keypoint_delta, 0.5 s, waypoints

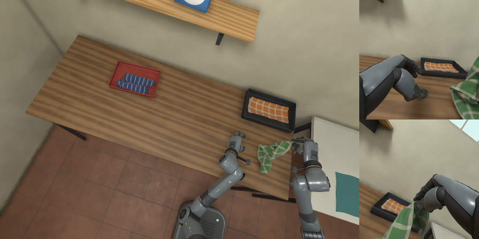R 676 812 195, 4 83 56, 29 -55 79, 0, tips 16 36 125, 24 49 124, 6 48 125, -14 42 56. L 474 962 217, 70 69 15, 4 17 -98, 45, tips 17 -16 124, 26 -78 125, 6 -78 125, -13 -41 67. Base. Camera 1146, 11 94 33, 99 -11 0

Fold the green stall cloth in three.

R484451501524493509525491507t502516495i499494498m500495498r500500500 L502479470527475520503480526t500500500i500500500m500500500r500500500 B500500500
